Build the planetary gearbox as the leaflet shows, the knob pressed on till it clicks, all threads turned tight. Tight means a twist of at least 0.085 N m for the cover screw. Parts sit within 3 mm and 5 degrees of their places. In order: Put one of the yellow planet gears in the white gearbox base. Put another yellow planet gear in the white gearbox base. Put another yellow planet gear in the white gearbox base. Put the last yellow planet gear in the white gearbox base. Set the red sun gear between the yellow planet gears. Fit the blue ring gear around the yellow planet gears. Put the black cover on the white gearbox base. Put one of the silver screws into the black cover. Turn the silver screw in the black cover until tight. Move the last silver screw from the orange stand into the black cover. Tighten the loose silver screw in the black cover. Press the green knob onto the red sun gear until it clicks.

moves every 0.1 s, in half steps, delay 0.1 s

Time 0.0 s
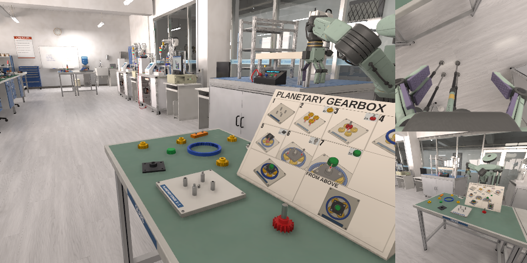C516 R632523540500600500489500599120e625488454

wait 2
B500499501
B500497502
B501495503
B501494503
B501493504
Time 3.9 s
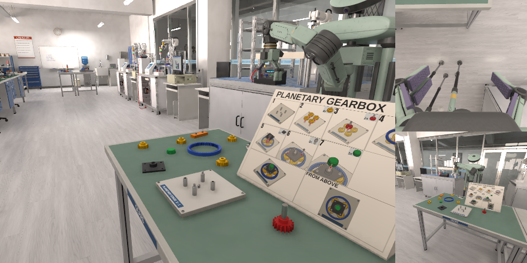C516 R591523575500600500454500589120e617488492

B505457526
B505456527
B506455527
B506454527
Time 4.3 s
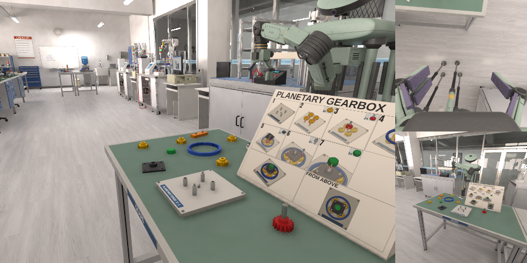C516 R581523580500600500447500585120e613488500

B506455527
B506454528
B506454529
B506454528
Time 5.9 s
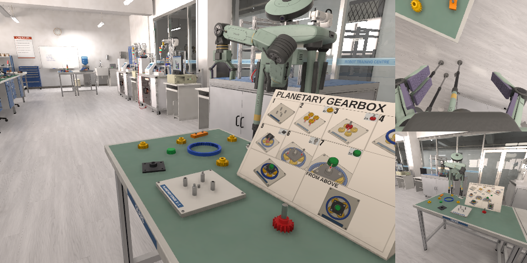C516 R534523594500600500422500562120e591488529

B506451529
B506453529
B506453529
B506453528
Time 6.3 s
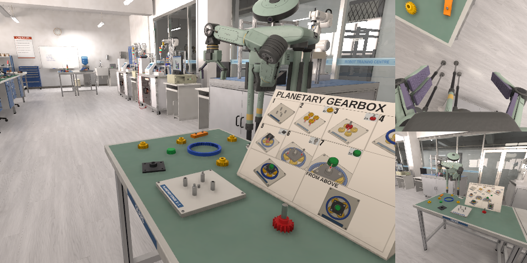C516 R522523595500600500417500555120e584488535

B506453528
B506454527
B506454528
B505456527
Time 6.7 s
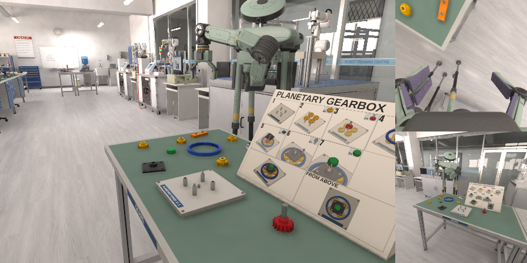C516 R509523595500600500412500548120e576488540

B505456527
B506456527
B506455527
B505457526
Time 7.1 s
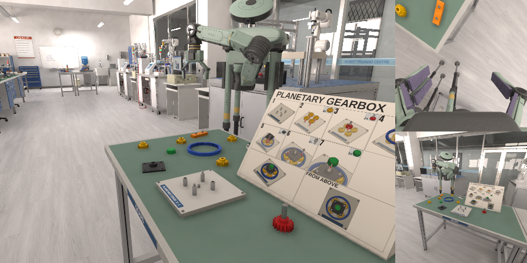C516 R498523594500600500409500541120e569488545

B505457526
B505458525
B505459524
B505460524
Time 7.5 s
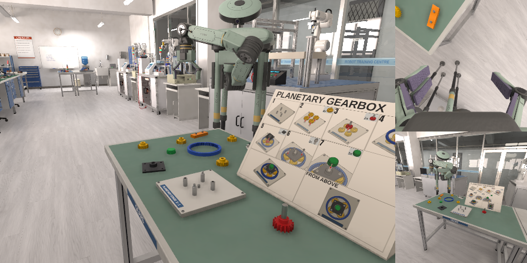C516 R487523592500600500406500534120e562488548

B505460525
B505461524
B504463522
B504463522
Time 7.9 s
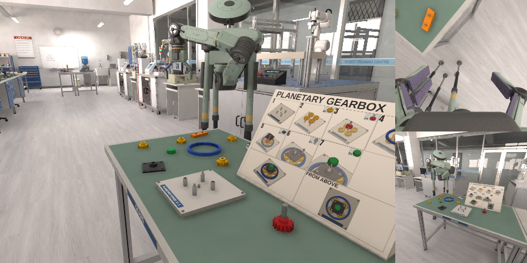C516 R477523589500600500404500527120e555488551

B504464522
B505465521
B504466521
B504467520
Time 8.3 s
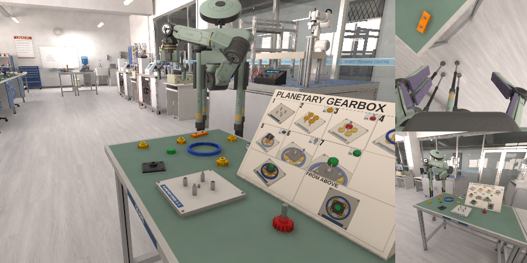C516 R468523586500600500402500520120e548488553

B504468519
B504469518
B503471518
B503471518
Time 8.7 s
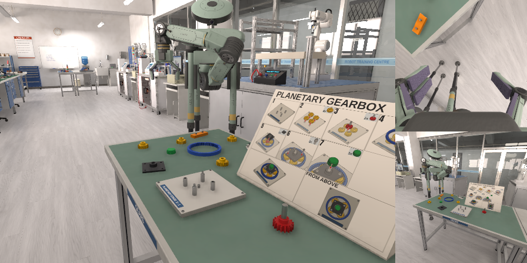C516 R460523583500600500401500515120e542488555

B503473516
B503474515
B503475515
B503476515
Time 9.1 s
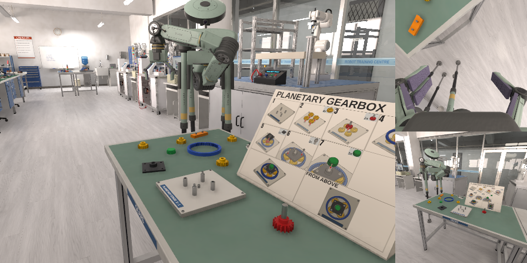C516 R453523580500600500400500510120e537488556

B503477514
B502479513
B502481512
B502482511
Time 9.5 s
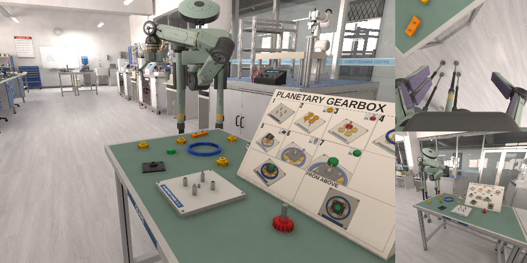C516 R448523577500600500400500506120e532488557

B502483510
B502483510
B501485509
B501486508
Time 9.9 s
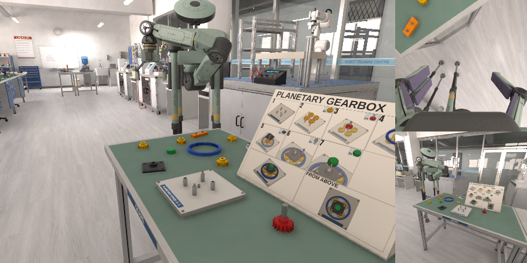C516 R444523575500600500400500502120e529488557

B501488507
B502490506
B501491506
B501492505
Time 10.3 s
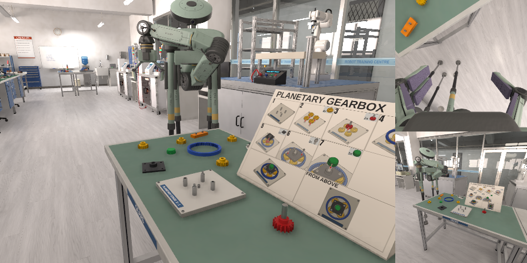C516 R441523573500600500400500500120e526488557

B500494504
B501495503
B501496502
hold
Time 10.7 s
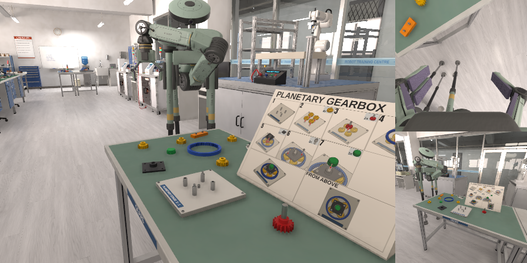C516 R440523573500600500400500499120e525488558

hold
B499499501
B499498502
B500496503
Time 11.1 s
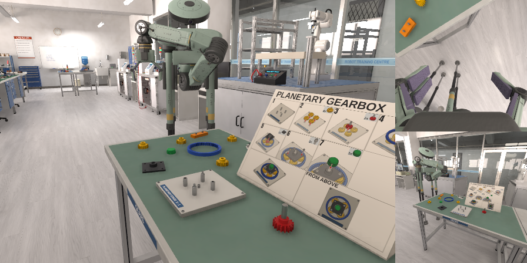C516 R440523572500600500400500499120e525488558

B500494504
B500493505
B500491506
B500490508
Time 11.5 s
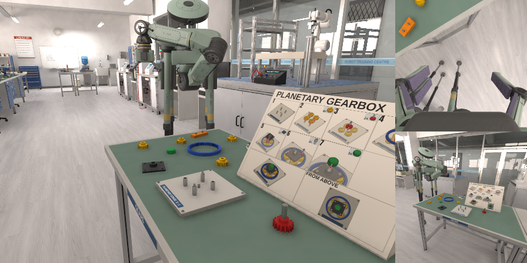C516 R439523572500600500400500498120e524488558

B499488509
B499487510
B499485510
B500483512
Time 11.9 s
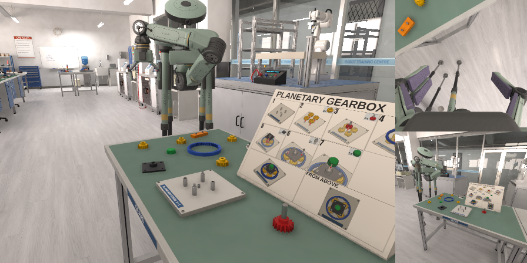C516 R437523571500600500400500495120e523488559

B500482513
B500481514
B499479515
B499478516
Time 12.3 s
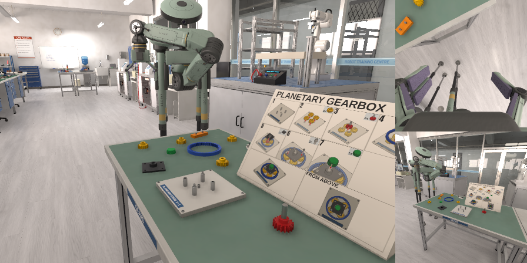C516 R434523569500600500400500491120e520488560

B499477517
B499476518
B499473519
B500472519
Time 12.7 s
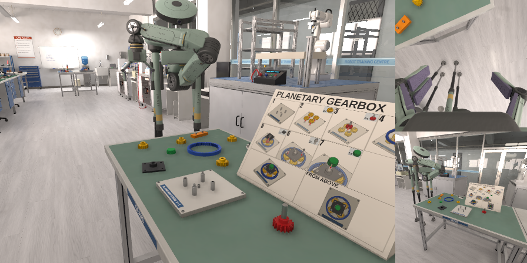C516 R430523566500600500401500486120e516488562

B500471520
B499471522
B499469523
B499468523
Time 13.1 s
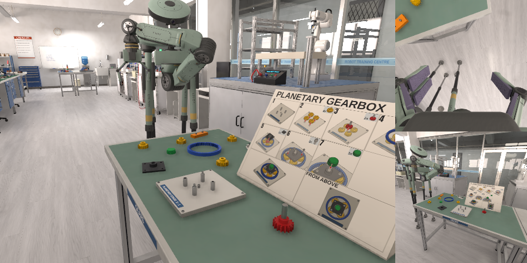C516 R425523562500600500402500480120e512488564

B500466524
B500466525
B499464526
B499464526
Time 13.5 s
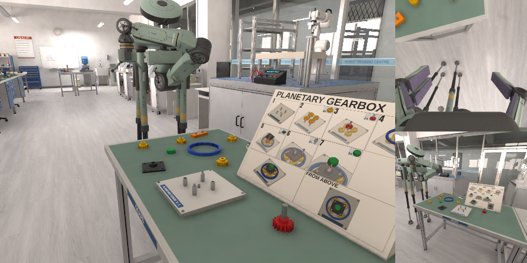C516 R420523558500600500404500473120e506488565

B499463527
B499461529
B499460529
B500459529
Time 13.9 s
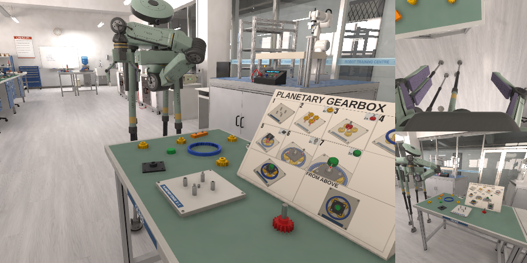C516 R415523553500600500406500466120e500488567

B500459529
B499458530
B499457531
B499457532
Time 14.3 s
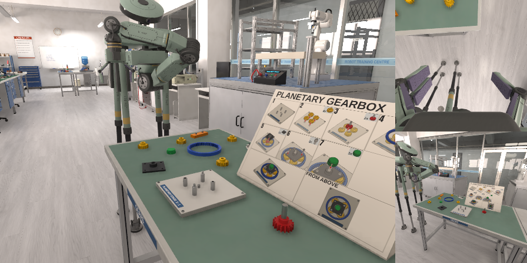C516 R410523546500600500409500458120e493488568

B500457532
B500456532
B499455532
B499453533
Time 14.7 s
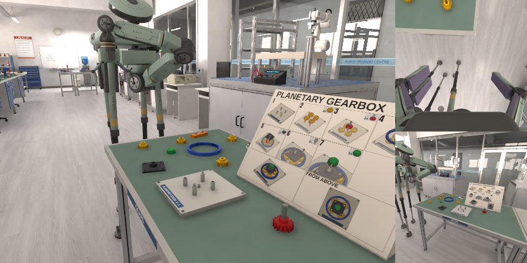C516 R405523539500600500414500449120e486488568

B499452534
B500453534
B500453534
B500452535
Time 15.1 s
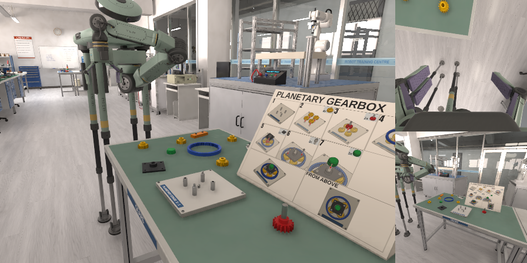C516 R400523530500600500419500441120e478488568

B499453535
B499452535
B499452535
B500452535
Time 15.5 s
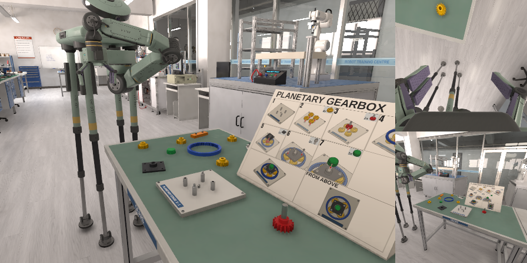C516 R396523522500600500426500433120e470488567

B500453534
B500452534
B499451535
B499452535
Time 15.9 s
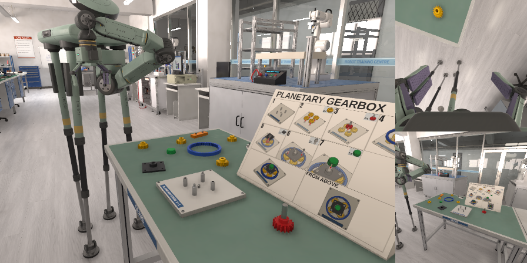C516 R394523512500600500433500425120e462488565

B499452535
B500453534
B500453534
B499453534
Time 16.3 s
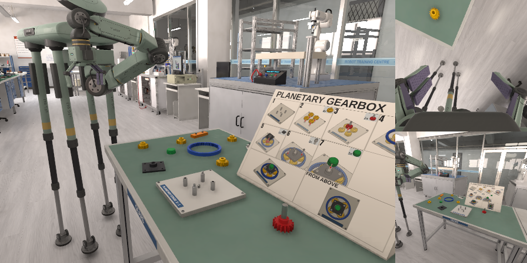C516 R392523503500600500441500419120e455488562

B499453534
B499453534
B500455533
B500455533
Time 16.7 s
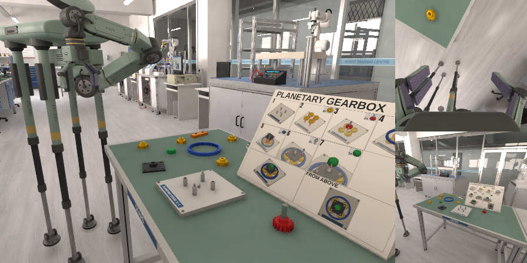C516 R391523493500600500450500413120e447488559

B499455532
B499456531
B499457531
B500458531
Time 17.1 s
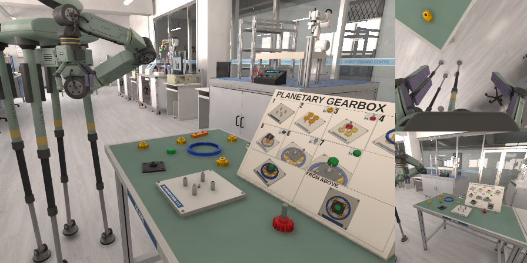C516 R391523484500600500458500409120e441488555

B500459530
B499459530
B499459529
B499461528
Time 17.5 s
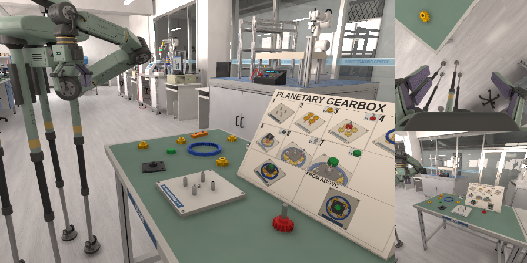C516 R392523475500600500467500406120e435488550

B499462527
B499462527
B500463527
B500465526
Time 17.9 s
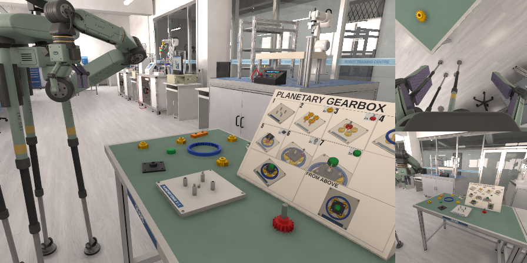C516 R394523468500600500475500403120e430488546

B499466525
B499466524
B499467524
B499469522
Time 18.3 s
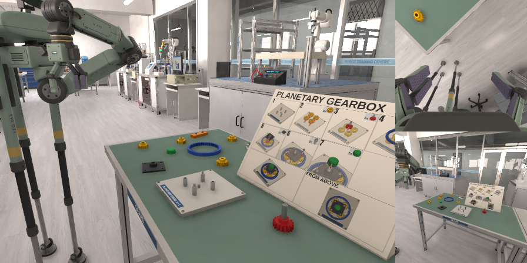C516 R395523461500600500482500402120e426488542

B499471521
B500472521
B500473520
B499474518
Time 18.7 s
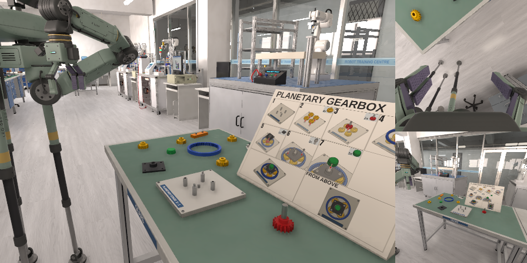C516 R397523455500600500489500401120e423488538

B499475518
B499477517
B500478516
B500480514
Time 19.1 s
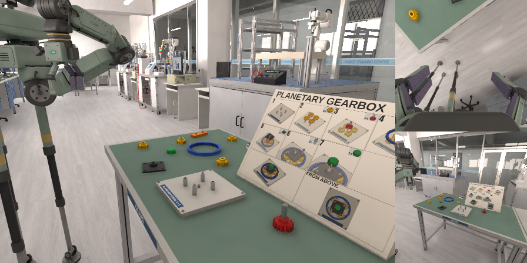C516 R399523450500600500494500400120e420488534

B499482513
B499483513
B499484512
B500485510
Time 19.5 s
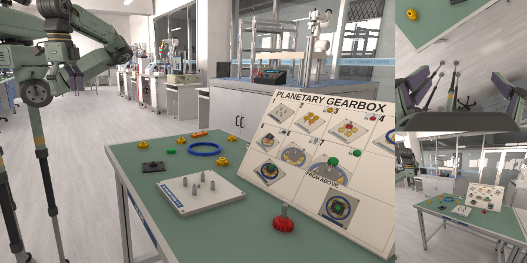C516 R401523447500600500498500400120e419488532

B500487509
B500489508
B499491507
B499492506
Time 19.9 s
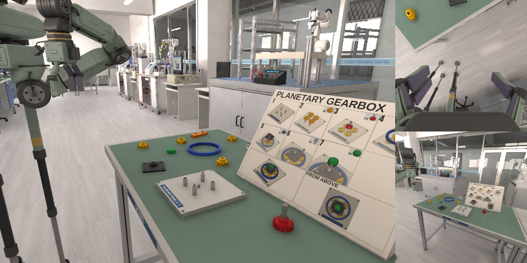C516 R403523445500600500501500400120e418488530

B500493505
B500495504
B500496503
hold
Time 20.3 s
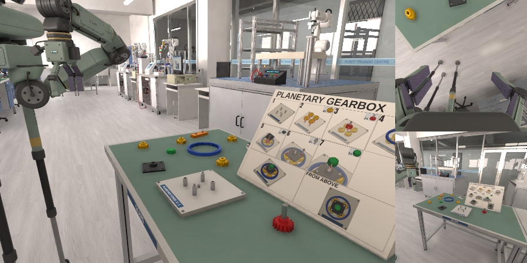C516 R403523443500600500502500400120e417488529

hold
hold
hold
hold
hold
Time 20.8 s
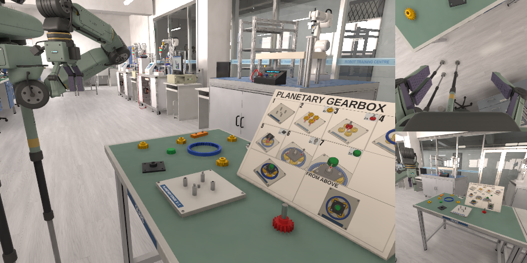C516 R403523443500600500503500400120e417488529

B501498501
B502495504
B504490507
B506485510
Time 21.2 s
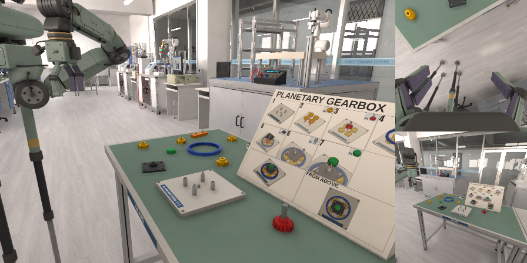C516 R404523443500600500503500400120e417488528

B508481513
B509477516
B510474519
B512470522
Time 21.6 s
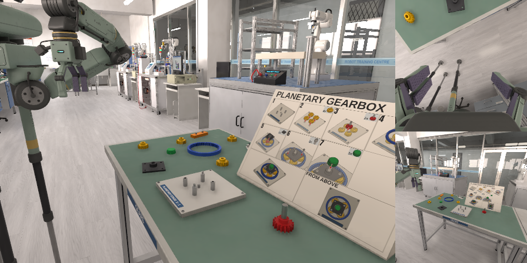C516 R410523439500600500507500400120e419488526

B513468523
B515465525
B516462527
B517460529
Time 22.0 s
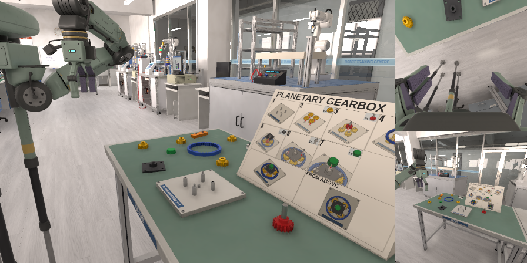C516 R420523434500600500515500401120e423488521

B517458530
B517458530
B518456531
B519455532
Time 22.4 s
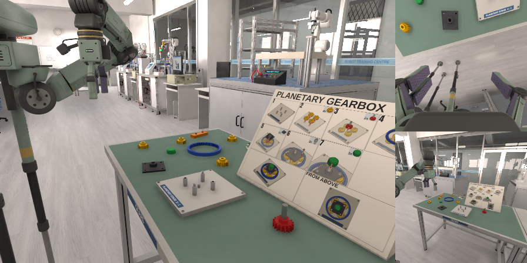C516 R433523429500600500523500403120e428488516

B519456532
B518457531
B518458530
B517458530
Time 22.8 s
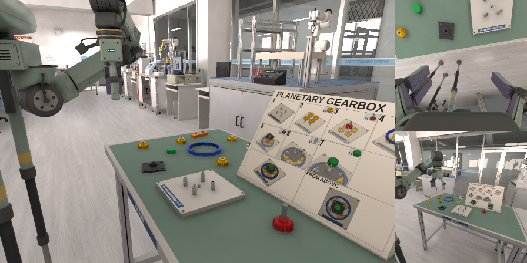C516 R447523424500600500532500405120e434488510

B517460529
B516462527
B514465525
B513468523
